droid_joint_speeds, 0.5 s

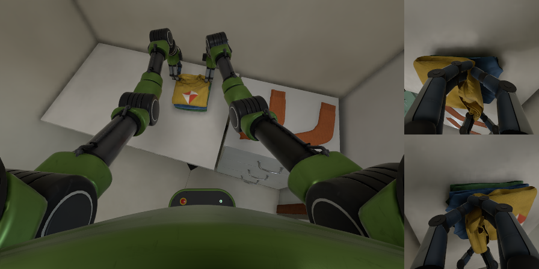R joints -15 46 48 -4 -66 -158, 731 -34 856, -20 13 -97, -98 7 21, 0, tips 0 -4 142, 12 2 143, -12 11 147. L joints -5 48 46 13 -67 169, 743 126 858, -23 -7 -97, 93 -29 -20, 0, tips 0 6 142, 12 -6 144, -12 -11 146. Torso joints 590. Base. Camera 96 0 1572, 40 0 -92, 0 -100 0

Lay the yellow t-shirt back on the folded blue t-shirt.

[0.00, 0.04, -0.08, -0.01, 0.04, 0.02, 1.00, 0.000, 0.000, 0.000, 0.000, 0.000, 0.000, 0.000, 0.000, 0.000, 0.00, 0.04, -0.09, 0.00, 0.05, -0.01, 1.00, 0.000, 0.000, 0.000, 0.000, 0.000, 0.000, 0.000, 0.000, 0.000, 0.000, 0.000, 0.000, 0.000]
